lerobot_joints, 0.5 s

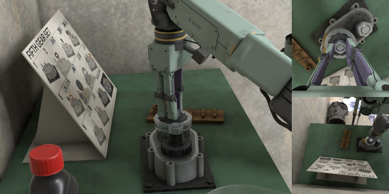R joints -97 105 57 126 57 106 156, 500 157 129, 0 0 -100, 24 97 0, 27. Torso joints 568. Base. Camera 196 985 527, 37 -84 -39, -92 -38 -5
{"j1.pos": -97.0, "j2.pos": 104.8, "j3.pos": 56.9, "j4.pos": 125.9, "j5.pos": 57.4, "j6.pos": 106.1, "j7.pos": 156.0, "grip.pos": 22, "t1.pos": 567.7, "forward.pos": 0.0, "left.pos": 0.0, "turn_left.pos": 0.0}

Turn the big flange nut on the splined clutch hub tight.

{"j1.pos": -97.5, "j2.pos": 105.8, "j3.pos": 57.1, "j4.pos": 125.9, "j5.pos": 56.8, "j6.pos": 105.3, "j7.pos": 153.3, "grip.pos": 33, "t1.pos": 568.3, "forward.pos": -0.1, "left.pos": 0.0, "turn_left.pos": 0.0}
